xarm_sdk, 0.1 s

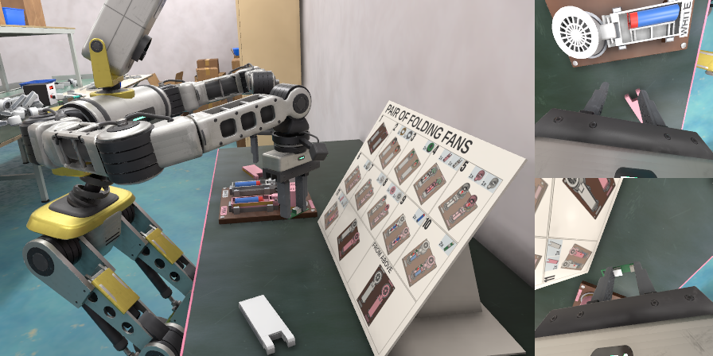R 517 -129 830, 0 0 -100, -48 -88 0, 34. L 357 200 825, 0 -1 -100, -100 1 0, 52. Base. Camera 707 -847 1155, -30 89 -33, 95 30 -5
right.set_servo_cartesian([517.1, -128.9, 830.1, -179.9, 0.0, -28.6])
right.set_gripper_position(266)
left.set_servo_cartesian([357.0, 199.8, 825.1, 179.7, -0.4, -90.8])
left.set_gripper_position(402)
base.move(0.0, 0.0, 0.0)

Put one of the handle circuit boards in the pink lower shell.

right.set_servo_cartesian([505.2, -117.0, 830.2, -180.0, 0.2, -47.4])
right.set_gripper_position(216)
left.set_servo_cartesian([366.0, 244.4, 824.7, 179.8, 0.0, -99.7])
base.move(0.2, -0.1, 0.0)
